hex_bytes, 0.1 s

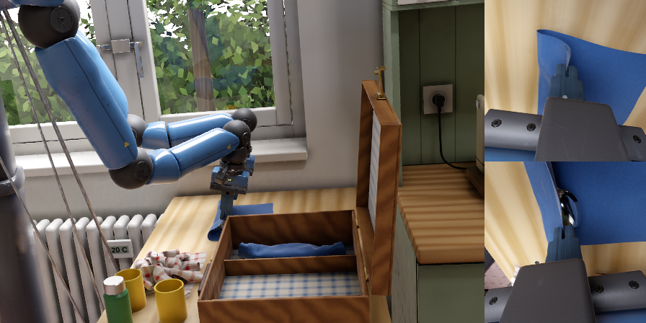R -104 604 1557, -23 97 3, 97 23 -11, 2. L -85 610 1728, -23 97 2, 97 23 -10, 2. Base. Camera 659, -3 28 96, 100 10 0

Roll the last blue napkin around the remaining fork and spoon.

7FF83D81680E7FD808FFF7FA83D82A800800800F2C800800800
